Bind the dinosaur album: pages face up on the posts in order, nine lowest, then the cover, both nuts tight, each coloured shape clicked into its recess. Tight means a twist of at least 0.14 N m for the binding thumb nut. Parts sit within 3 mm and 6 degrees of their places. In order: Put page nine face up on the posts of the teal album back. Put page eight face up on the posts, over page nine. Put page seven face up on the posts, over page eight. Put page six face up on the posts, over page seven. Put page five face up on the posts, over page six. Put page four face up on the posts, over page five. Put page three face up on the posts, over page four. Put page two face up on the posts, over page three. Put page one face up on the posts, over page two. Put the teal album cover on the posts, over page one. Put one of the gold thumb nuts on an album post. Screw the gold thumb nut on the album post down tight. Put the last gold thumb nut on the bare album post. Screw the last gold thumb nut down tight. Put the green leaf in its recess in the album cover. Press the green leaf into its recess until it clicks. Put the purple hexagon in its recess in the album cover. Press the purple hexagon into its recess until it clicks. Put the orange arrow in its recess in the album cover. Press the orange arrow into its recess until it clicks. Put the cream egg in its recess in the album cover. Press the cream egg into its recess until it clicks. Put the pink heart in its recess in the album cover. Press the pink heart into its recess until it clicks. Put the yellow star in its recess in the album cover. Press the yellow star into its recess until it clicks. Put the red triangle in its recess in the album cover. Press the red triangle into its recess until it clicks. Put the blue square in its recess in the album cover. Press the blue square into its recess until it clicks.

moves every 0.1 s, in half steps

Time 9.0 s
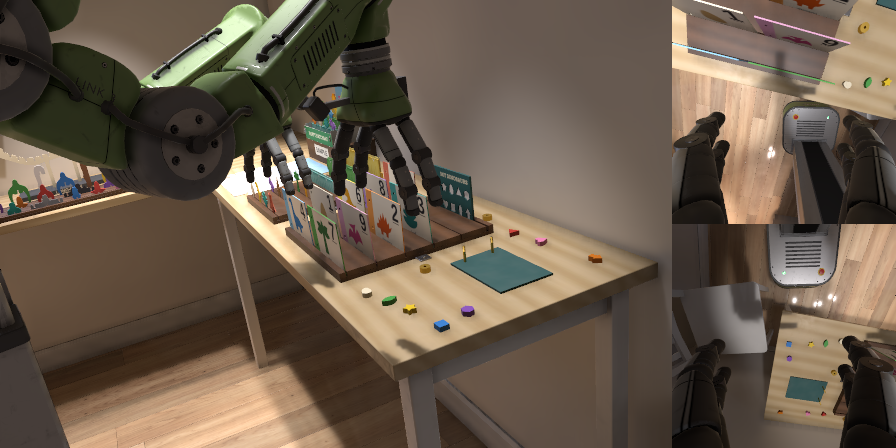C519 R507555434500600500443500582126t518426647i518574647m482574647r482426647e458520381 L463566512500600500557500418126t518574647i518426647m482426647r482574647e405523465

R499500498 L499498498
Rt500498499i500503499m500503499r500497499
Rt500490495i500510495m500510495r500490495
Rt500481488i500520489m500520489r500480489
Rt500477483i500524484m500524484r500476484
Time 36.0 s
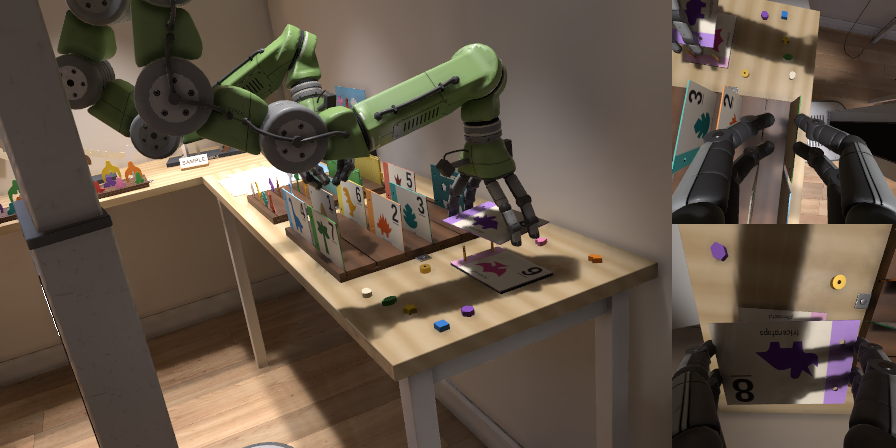C519 R551595491501600502456499590126t518421643i518581643m482581642r482420643e477539468 L484573520513592464411495455021t518519647i518481647m482481646r482519646e403542544

R503544498497512502500 L457564494516516488500
R502540499497506500500 L482566497506506495500
R500536500 L494560499
R498530501 L497548500
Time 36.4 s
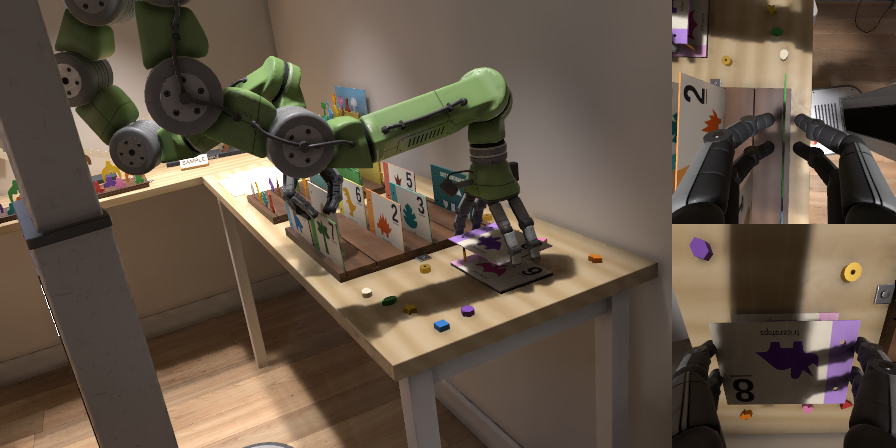C519 R552604490500600500461500592126t518421643i518581642m482581642r482421643e478542469 L478587519516594470408503461021t518519647i518481647m482481646r482519646e394548544

R497516500 L497528500
Re499500498 Le502516499
hold
hold
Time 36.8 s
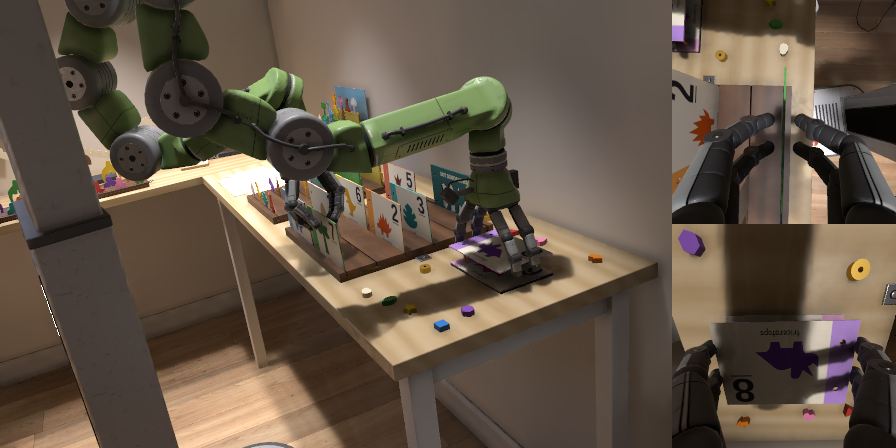C519 R552607490500600500461500592126t518421643i518581642m482581642r482421643e478542468 L478591519516594469408503461021t518519647i518481647m482481646r482519646e393551544

R500498500500502503500t500513504i500480507m500482506r500524507 L500498500t500497500i500503500m500502500r500498500
R500500500498502504500 L500498497t500495500i500505500m500505500r500495500
R499502498498500504500i500479508m500481507 Li500505500
R499502498 Lt500495500i500505500m500505500r500495500
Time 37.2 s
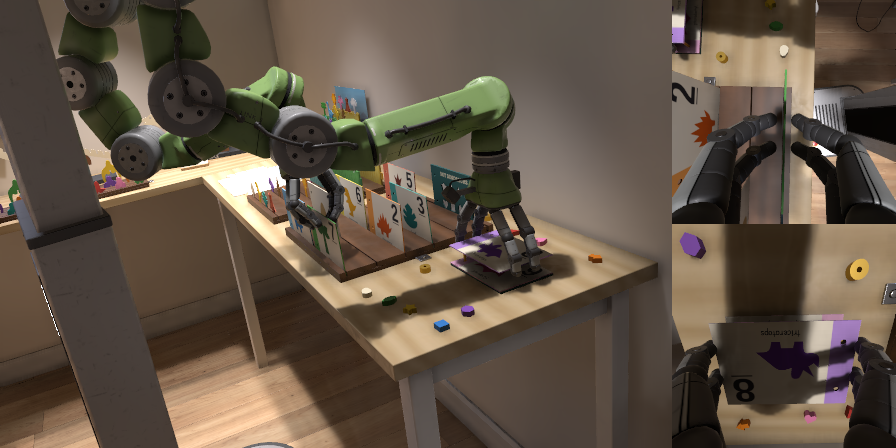C519 R552607490498600499462500592126t518422643i518582642m482582642r482421643e479542469 L479590519516594469408503461014t518515647i518485647m482485646r482516647e394551544

R498500501 Lt500495500i500505500m500505500r500495500
R497500502i500477507r500523507 Lt500495500i500505500m500505500r500495500
R496500501 L498498501t500495500i500505500m500505500r500495500
R494500499 Lt500495500i500505500m500505500r500495500
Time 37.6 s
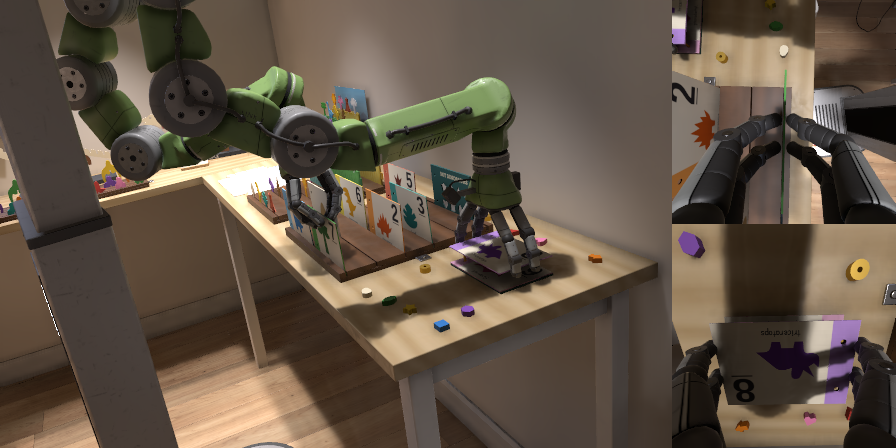C519 R552607490498600499462500592126t518422643i518582642m482582642r482422644e480542469 L479590519516594469408503461004t518510647i518490647m482489647r482511647e394550544

R496500498 Lt500495500i500505500m500505500r500495500
R499500498 Lt500499500i500501500m500505500r500495500
R500502500 Lt500495497i500508496m500507497r500494497
R500504500 L497500500t500490495i500515492m500514493r500487493
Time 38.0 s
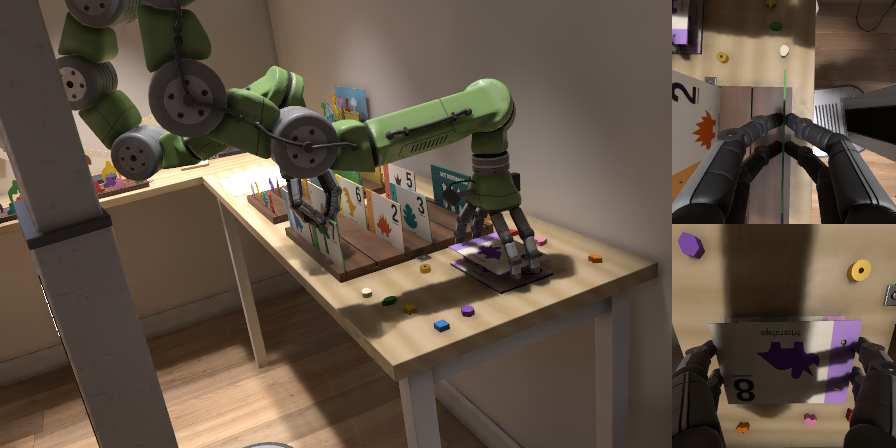C519 R552608490498600499462500592126t518422643i518582642m482582642r482422644e479542469 L479590519516594469408503461000t518507647i518492648m482492647r482507647e394550544

Lt500486492i500521488m500519488r500481489
Lt500487493i500519490m500518490r500482490
hold
Lr500483491
L497496500
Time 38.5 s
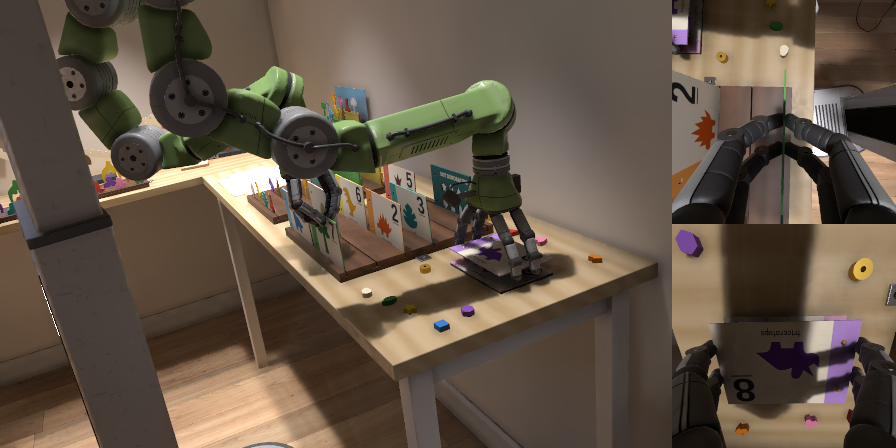C519 R552608490498600499462500592126t518422643i518582642m482582642r482422644e480542469 L479590519516594469408503461000t518506646i518494646m482494646r482506646e394550544

R498504501 L497476500
R498508501 L497452500
L497426500
R497500500 L499410498
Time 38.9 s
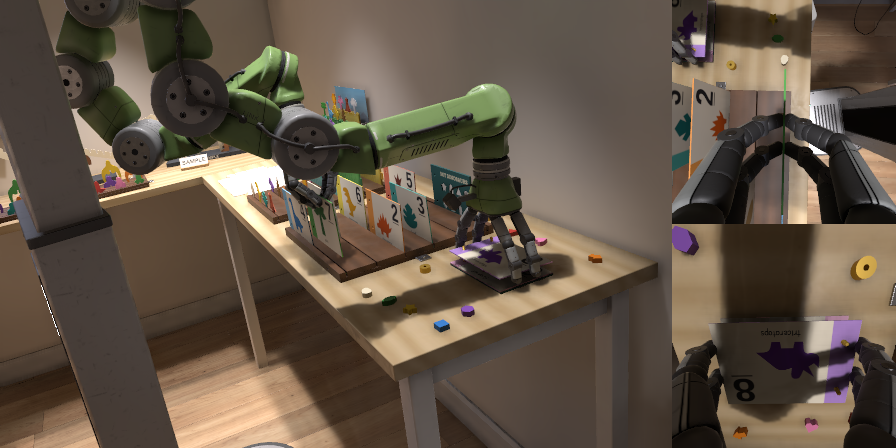C519 R552610490497600499462500592126t518422643i518582642m482582642r482422644e480542469 L478578519517594469408503461000t518506646i518494646m482494646r482506646e396548544

R497500500 L499418498
R499502498 L498440501
R499508498 L498468501
R498516501
